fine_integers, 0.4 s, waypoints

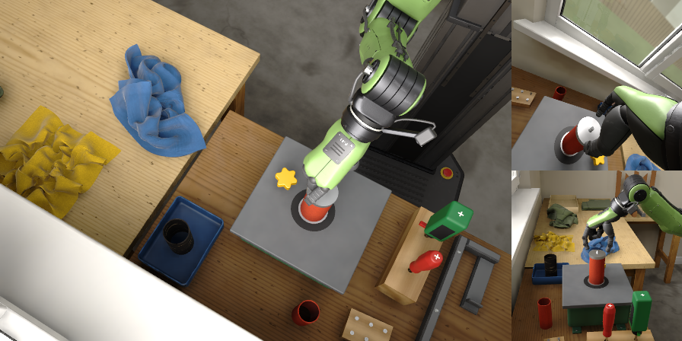R 495 -259 1049, 0 0 -100, 91 -40 0, 35, tips 16 12 124, 15 81 125, 6 45 63, -10 43 56. Base. Camera 798 -294 1775, -36 -11 -93, -39 92 4
49511,-25877,104866,-26310,-17136,-19,3544,1567,1240,12410,1491,8082,12523,642,4486,6252,-1008,4292,5579,0,0,0

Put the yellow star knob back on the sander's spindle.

49118,-26895,106304,-27287,-14808,-941,4797,1567,340,12410,1491,8982,12523,642,4253,7194,-1008,4192,6079,18,0,12
